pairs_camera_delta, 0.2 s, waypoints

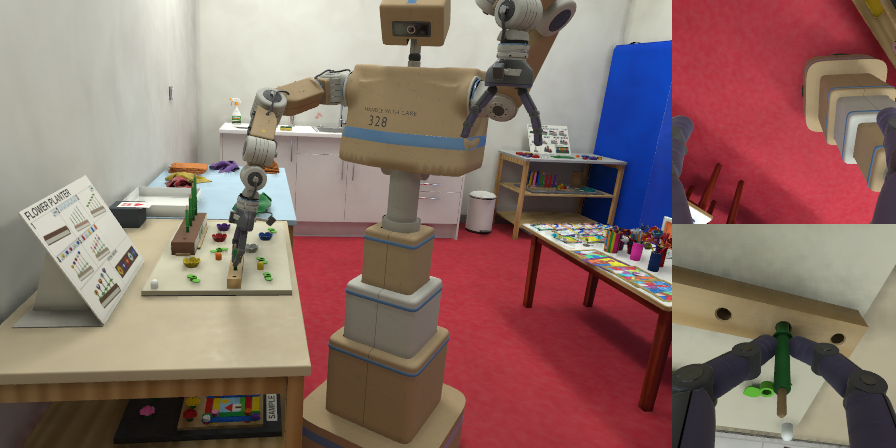R -277 98 1393, -24 95 19, 34 27 -90, 6, tips 0 -12 146, 0 10 147. L 340 -183 1039, -5 96 27, -85 -19 49, 126, tips 0 75 146, 0 -74 147. Base. Camera 562, 5 -96 -27

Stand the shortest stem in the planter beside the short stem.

R: position x=+0 y=-6 z=-2 grip=-6 thumb thumb_x=+0 thumb_y=+6 thumb_z=-2 index index_x=+0 index_y=-9 index_z=-3 | L: position x=+0 y=+0 z=+0 | base forward=+0 left=+0 turn_left=+0.0
